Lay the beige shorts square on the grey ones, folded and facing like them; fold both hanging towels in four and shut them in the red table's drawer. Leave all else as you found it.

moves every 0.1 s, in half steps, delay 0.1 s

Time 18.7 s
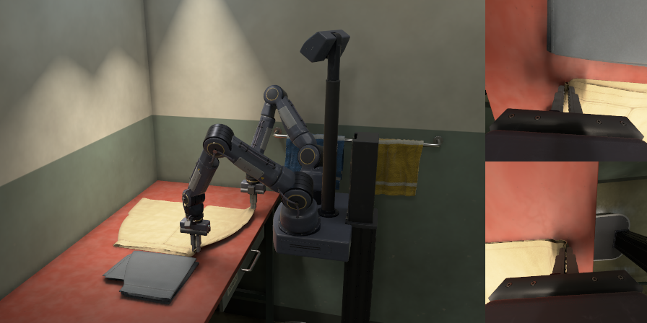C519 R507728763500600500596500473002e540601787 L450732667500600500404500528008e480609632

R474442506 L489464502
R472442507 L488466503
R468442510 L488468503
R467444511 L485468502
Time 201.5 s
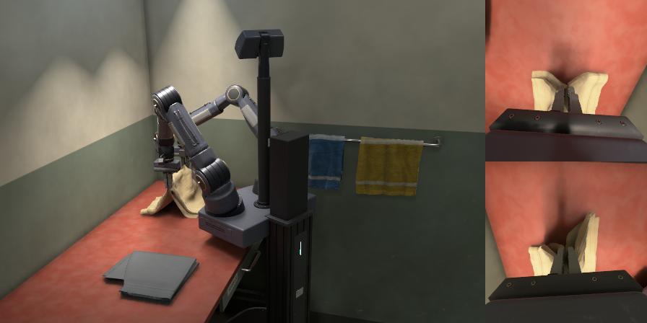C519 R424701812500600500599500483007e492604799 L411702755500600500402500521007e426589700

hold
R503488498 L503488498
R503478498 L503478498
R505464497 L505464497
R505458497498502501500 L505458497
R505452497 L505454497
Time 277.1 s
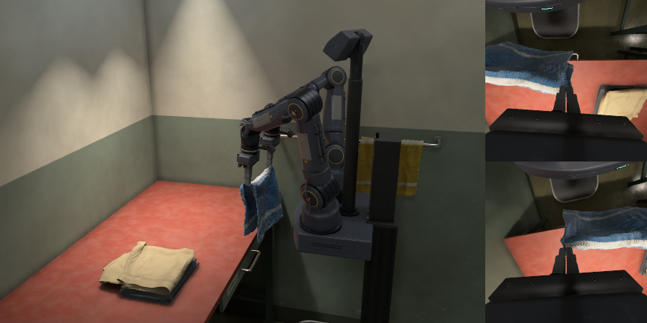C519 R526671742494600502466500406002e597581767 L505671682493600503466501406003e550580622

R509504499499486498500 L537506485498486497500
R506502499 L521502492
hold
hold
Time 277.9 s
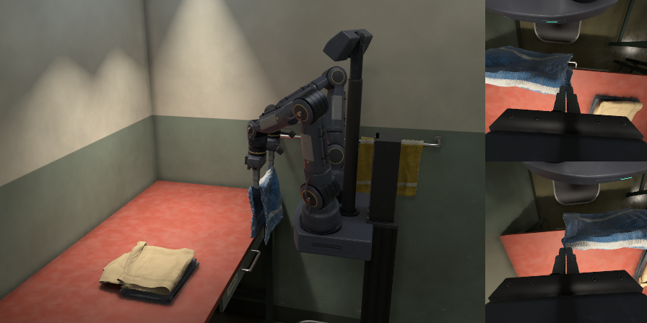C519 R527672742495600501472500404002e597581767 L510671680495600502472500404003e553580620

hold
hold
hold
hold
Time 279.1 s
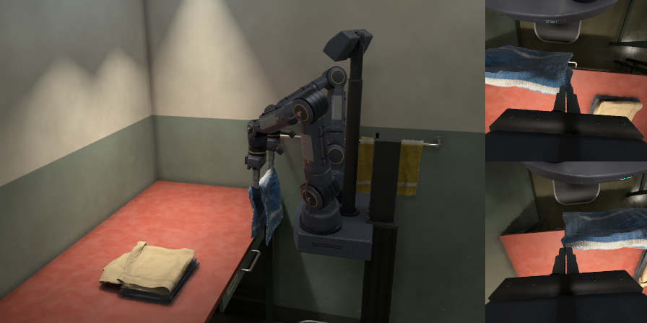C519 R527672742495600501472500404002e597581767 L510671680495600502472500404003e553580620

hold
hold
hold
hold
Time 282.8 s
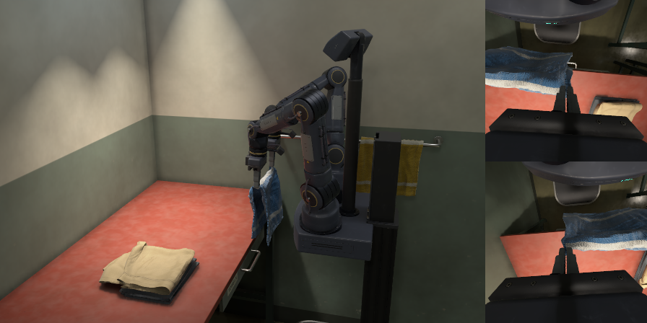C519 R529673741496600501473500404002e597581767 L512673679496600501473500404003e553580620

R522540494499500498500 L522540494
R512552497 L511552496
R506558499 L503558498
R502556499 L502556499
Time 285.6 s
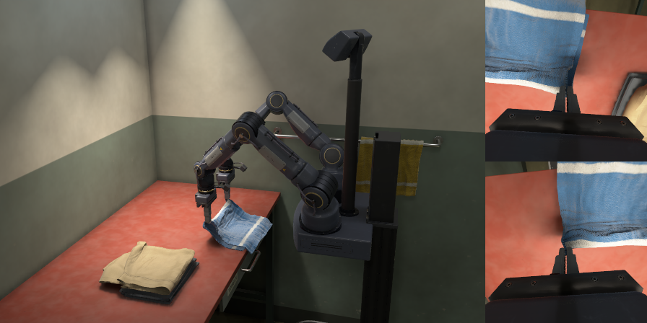C519 R475717757502600499472500404002e535609769 L458717695502600499472500404003e502608655

R454524513499498498500 L454522513500500500500
R452524513 L454524513499500498500
R452524513 L452524513
R454522513500500500500 L452524513
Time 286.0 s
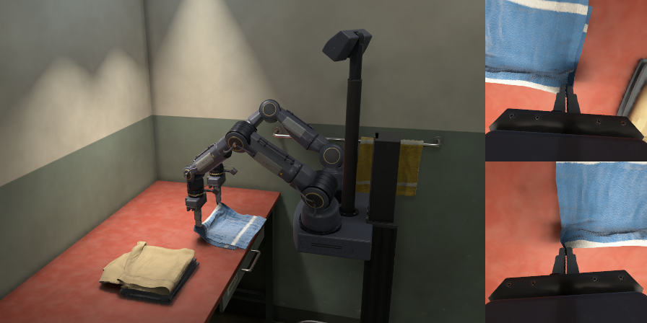C519 R465722759503600499473499404002e527619769 L447722698504600499472500404003e496618659

R454522513 L452522513
R453522514502500499500 L453522514500500500500
R453524514 L453522514
R453524514500500500500 L453524514
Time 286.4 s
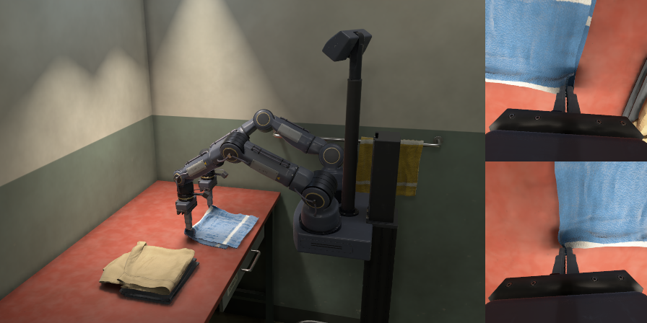C519 R454727763504600499472500404002e521630767 L437727701504600499472500404003e491629663

R454524513499500498500 L454524513500498500500
R464518510 L464518510
R474514506 L474512506500500500500
R488504503 L488504503
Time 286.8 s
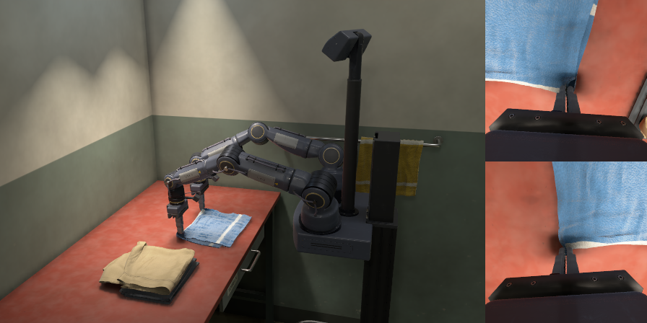C519 R446732765506600498472500404002e516643764 L428732703505600498473500404003e488641667

R498500501 L498502501500500500500
hold
hold
hold
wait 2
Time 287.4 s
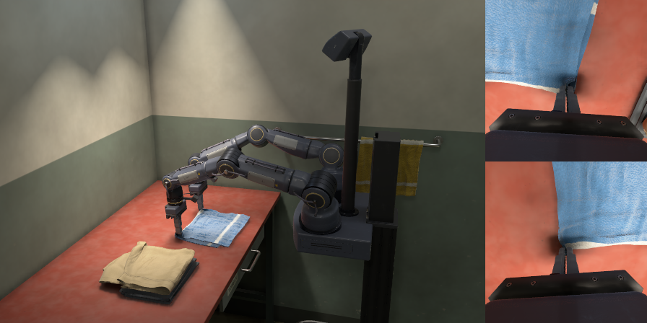C519 R446732765505600498472500404002e516644764 L428732704505600498472500404003e488643668

L502496496
hold
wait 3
R503498498 L504500500
R506498499 L508500498 B502500500
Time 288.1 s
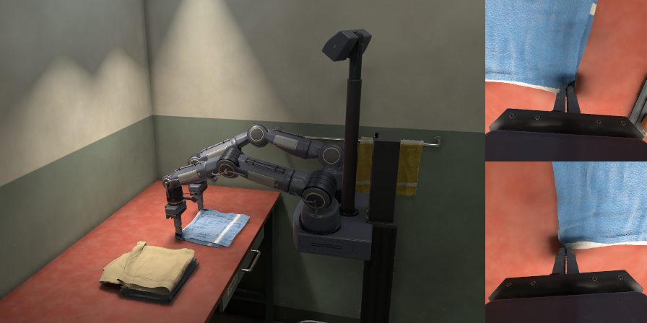C519 R446732765505600498472500404002e516643764 L428732703505600498472500404003e488642667

R510498497 L510498497 B504500500
R511500496 L510498497 B505500500
R514498496 L511498496 B505500500
R516496495 L516496495 B507500500
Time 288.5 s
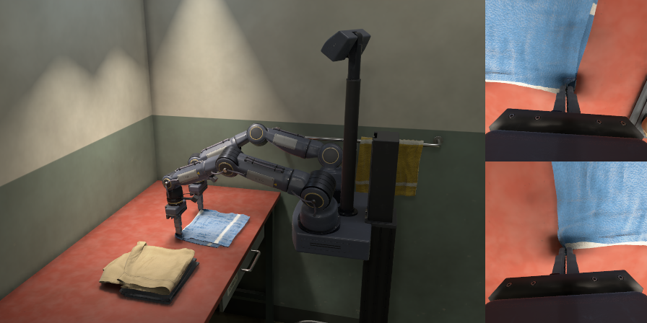C519 R446732765505600498472500404002e515641765 L428732703505600498472500404003e486640667

R518496494 L519496493 B508500500
R519500493e507490512 L519500493 B510499500
R522498494 L521500492 B511499500
R525498495 L524498493 B511500500
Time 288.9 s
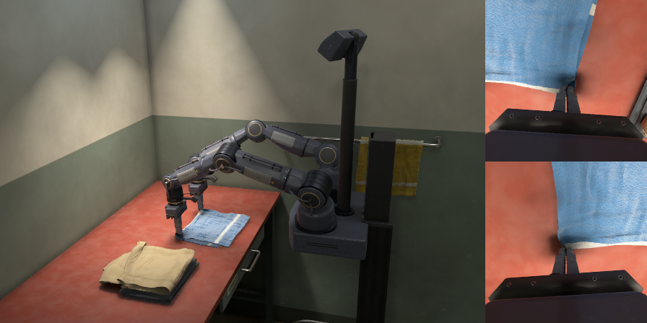C519 R446732765505600499472500404002e513637769 L428732703505600499472500404003e483635667

R525498492 L527498491 B512500500
R529498490 L529498490 B513500500
R529498490 L528498493 B515499500
R529500490 L530498491 B515499500
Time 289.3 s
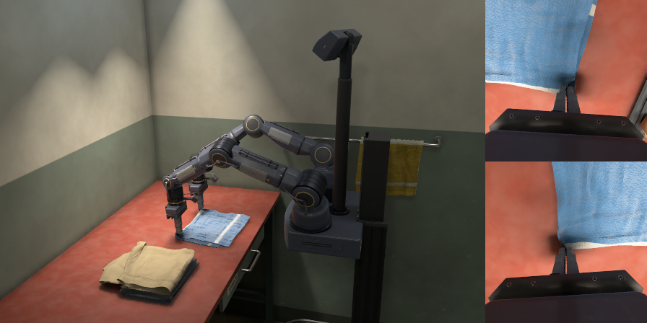C519 R446732765505600499472500404002e510632772 L428732703505600499472500404003e480630666

R531496489 L532496490 B516499500
R533498489 L532498490 B516500500
R535496488 L534498487 B517500500
R533500489 L534500487 B517500500
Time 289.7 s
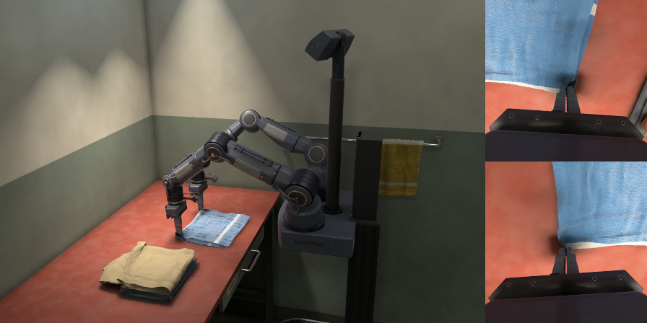C519 R446732765505600498472500404002e506627775 L428732703505600498472500404003e475625667

R533498489 L533498489 B517499500
R533498489 L533498489 B517499500
R535498488 L535498488 B517499500
R533498489 L533498489 B517500500
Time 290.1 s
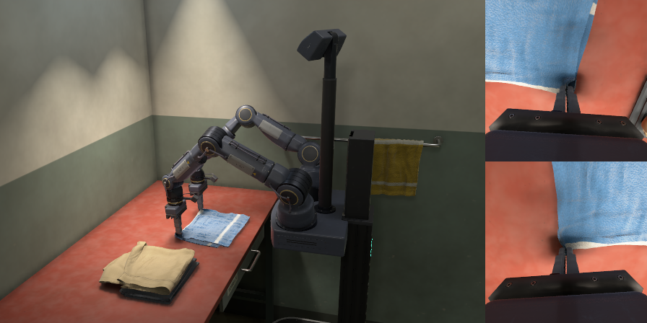C519 R446732765505600499472500404002e501622777 L428732703505600499472500404003e470620667

R535498488 L535498488 B517500500
R533498489 L533500489 B517499500
R533498489 L532500490 B516499500
R532498490 L532498490 B516499500
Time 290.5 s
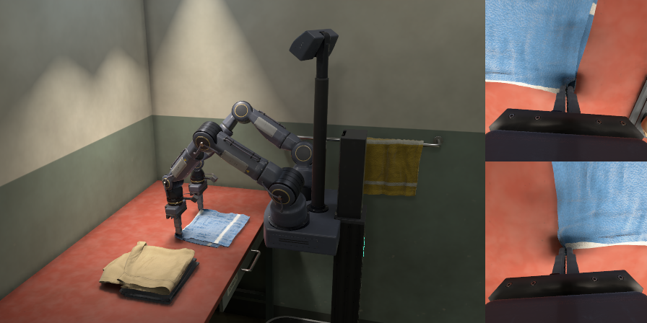C519 R446732765505600498472500404002e497618779 L428732703505600499472500404003e465616669

R529498490 L531496489 B515500500
R529498490 L529498490 B515500501
R527500491 L525500492 B514500500
R525498492 L525498492e504494491 B513499500
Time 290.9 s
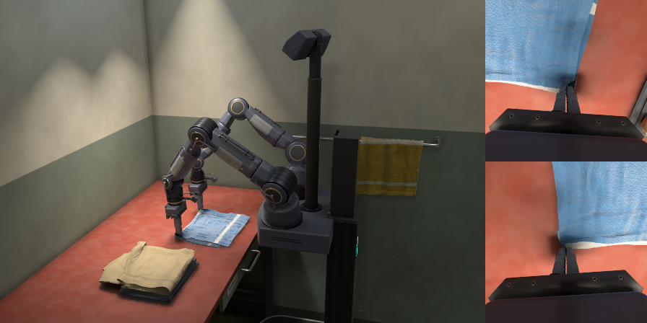C519 R445732765505600498472500404002e493615781 L428732703505600498472500404003e461612670

R524500493 L524498493 B512499500
R524498493 L525498492 B511500500
R520498495 L522498494 B510500500
R519498493 L519500493 B509500500
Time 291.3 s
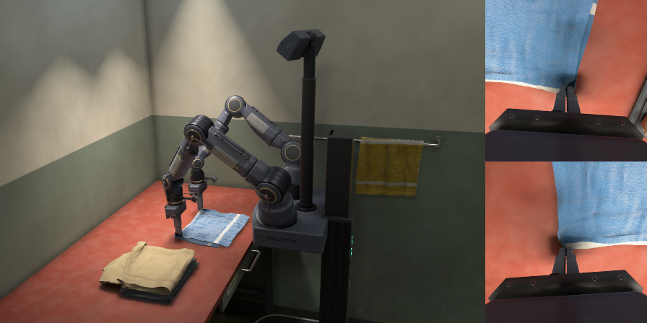C519 R445732765505600498472500404002e490613782 L428732703505600498472500404003e458611670

R518498494 L516498495 B508499500
R514498496 L511498496 B507500500
R511498496 L511498496 B506500500
R507500496 L510500497 B504500500
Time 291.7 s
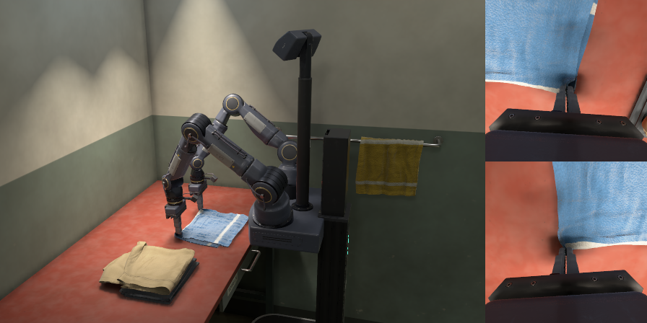C519 R445732765505600498472500404002e488611782 L427732703505600498472500404003e456609671

R506498499
R504498500 L503498498 B501500500
L503498498
R502500499
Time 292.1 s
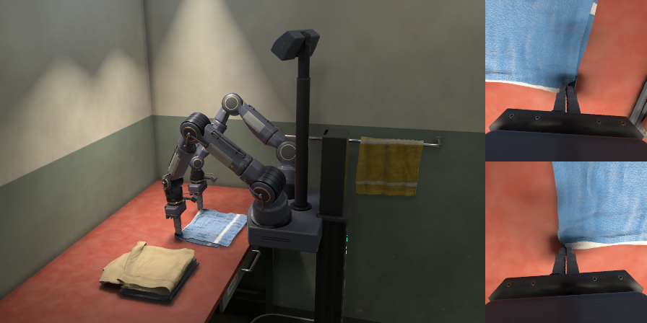C519 R445732765505600498472500404002e487611782 L428732703505600499472500404003e456609671

hold
hold
R502500499499500494500 L502500499499500494500
R500500500497500488500 L500500500497500488500
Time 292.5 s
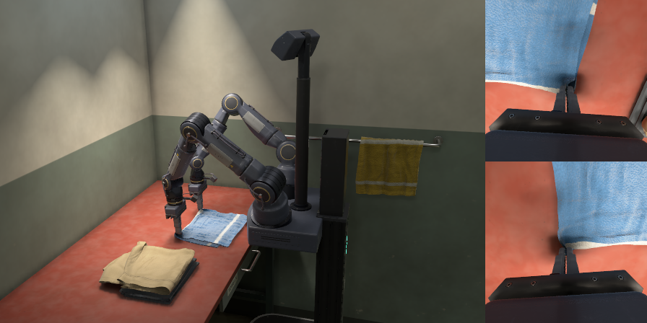C519 R445732765507600498472500404002e487612783 L428732703507600498472500404003e455610671

R499502503495500480500 L497502499495500480500
R499502503492498475500 L497504499492500475500
R497504502491500470500 L496504500490498471500
R494504501491500470500 L492502502491498470500
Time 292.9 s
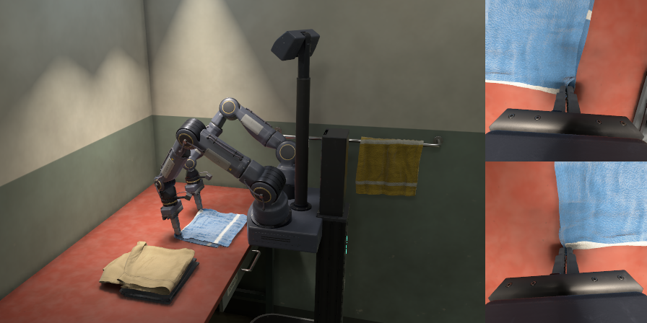C519 R444733766524597493472500404002e482619785 L427733703524597493472500404003e450617671

R492504502491500470500 L491504501491500470500
R490502503491498470500 L490504503491500470500
R487502505491498470500 L488504503491500470500
R484504505493500472500 L483504503493500472500
